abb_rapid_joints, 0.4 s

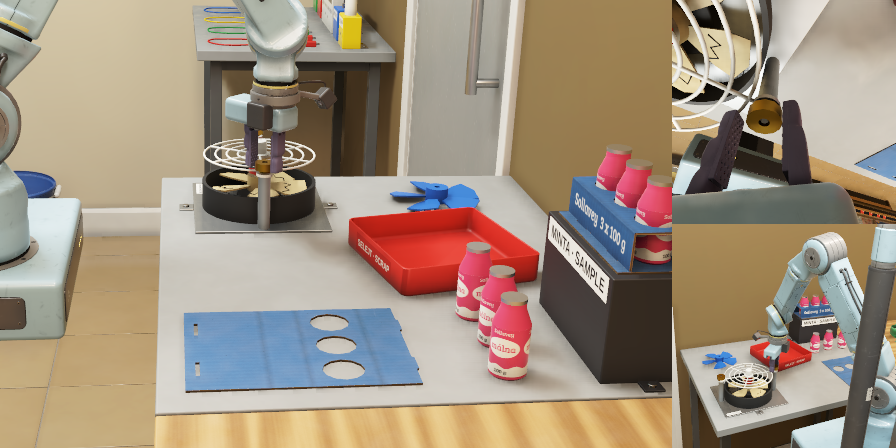R joints -34 28 -19 121 7 39 128, 459 142 105, -1 1 -100, 70 -71 -1, 36. Torso joints 515. Base. Camera 319 -1387 572, 14 93 -34, 99 -14 4
MoveAbsJ [-34.4,28.2,-19.1,120.6,7.0,39.2,128.3], vmax, fine, tool0;
g_MoveTo 35.8;
Set_torso [515.2];
Set_base [0.0,0.0,0.0];

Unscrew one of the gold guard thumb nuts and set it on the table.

MoveAbsJ [-32.7,28.1,-16.0,120.3,3.9,39.0,120.1], vmax, fine, tool0;
g_MoveTo 20.7;
